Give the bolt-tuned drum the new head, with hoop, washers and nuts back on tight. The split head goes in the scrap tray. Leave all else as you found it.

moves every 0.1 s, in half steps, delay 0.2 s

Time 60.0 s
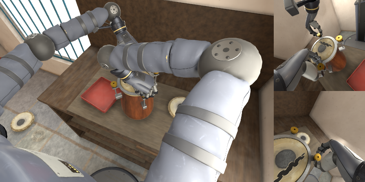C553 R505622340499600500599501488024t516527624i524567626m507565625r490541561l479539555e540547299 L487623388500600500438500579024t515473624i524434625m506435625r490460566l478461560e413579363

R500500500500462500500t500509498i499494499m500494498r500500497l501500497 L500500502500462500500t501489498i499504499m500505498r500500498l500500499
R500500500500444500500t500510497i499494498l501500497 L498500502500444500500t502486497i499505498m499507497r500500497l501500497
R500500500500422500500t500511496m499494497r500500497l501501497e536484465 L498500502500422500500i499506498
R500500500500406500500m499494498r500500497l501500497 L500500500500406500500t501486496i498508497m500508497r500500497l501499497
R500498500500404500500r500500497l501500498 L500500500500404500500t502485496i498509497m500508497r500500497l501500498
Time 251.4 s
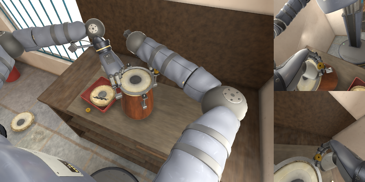C553 R520623374500600501589500545019t515529624i523562625m506564625r490542556l478542551e549578298 L472623356501600500453501588019t516470624i523435625m505436625r489458556l478458551e387577364

R503498494500502500500i499494498r500501500
hold
Rt500513496i499495498m500495498 Lt499488497i499505499m500506498
R505500497500496500500t500504499i500498499m500498499r500499500 L501498496500498502500t500496499i500502499m500502499
R505500497500492500500t500499500i500501500m500501500 L501500496500494502500t500501500i500499500m500499500
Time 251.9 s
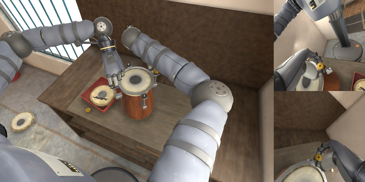C553 R520623374500600500596500527019t515529624i524562625m506564625r490543556l478542551e544578302 L472623356501600500472500596019t516470624i524435625m505436625r489458556l478458551e392577365

R503500496500486502500t500498500i500502500m500502500 L501500496500486500500t500501500i500498500m500498500
R503500496500476502500i500502500m500503500e520490487 L500500498500476500500e478494499
R500500498498458500500m500501500 L500500498500460500500
R500498498498440500500 L500500498502442500500i500501500
R498500498500418502500 L498500498502420500500i500502500e431486491
